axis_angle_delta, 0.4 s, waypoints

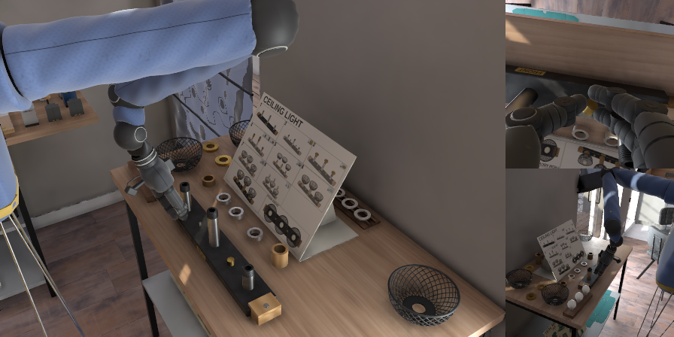R 518 -112 72, 32 -10 -94, -5 99 -13, 4, tips 0 -15 176, 15 7 177, -15 16 178. Base. Camera 179 -1085 877, 42 72 -55, 86 -51 -2

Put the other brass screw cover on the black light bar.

position: 2.5 -7.3 9.3; rotation: 0.67 0.48 -0.57 17.3; gripper: 0.0; thumb: 0.0 0.5 -0.2; index: 0.0 0.0 0.0; middle: 0.0 -0.7 -0.2
base: 0.0 0.0 0.0
